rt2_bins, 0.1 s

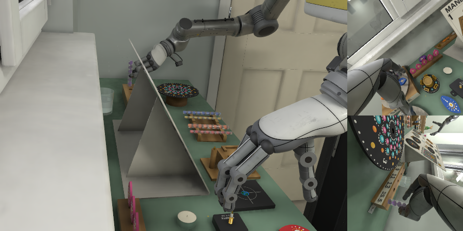R 563 -442 90, 83 -11 -54, 14 99 2, 9, tips 16 33 134, 17 69 136, 7 47 75, -11 45 68. L 434 468 199, 0 0 -100, -100 0 0, 104, tips 9 10 133, 25 -112 135, 6 -113 135, -11 -113 131. Base. Camera 647 840 463, -18 -91 -38, -98 16 9

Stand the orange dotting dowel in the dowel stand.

0 121 133 128 129 141 130 231 128 128 128 128 128 128 128 128 129 128 128 128 128 128 128 128 128 128 0 128 128 128 128 128 128 128 128 128 128 128 128 128 128 128
